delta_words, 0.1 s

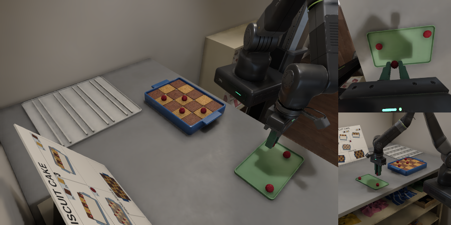R 340 499 473, 0 100 0, -75 0 -67, 21. Base. Camera 1419, 3 64 77, 100 -4 0

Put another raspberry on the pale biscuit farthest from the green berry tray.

R left 42 up 13 away 42 tipaway 0 close 1 B500500500
